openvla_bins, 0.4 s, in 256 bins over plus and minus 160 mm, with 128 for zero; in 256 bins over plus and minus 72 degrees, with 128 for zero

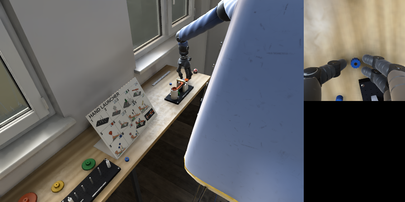R 266 -191 1686, 10 80 59, 62 41 -67, 34, tips 0 -29 177, 15 27 178, -15 27 178. Base. Camera 1701, -8 -78 -62

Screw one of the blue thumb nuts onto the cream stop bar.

129 135 132 128 128 128 38 128 133 128 128 124 128 128 124 128 128 128 128
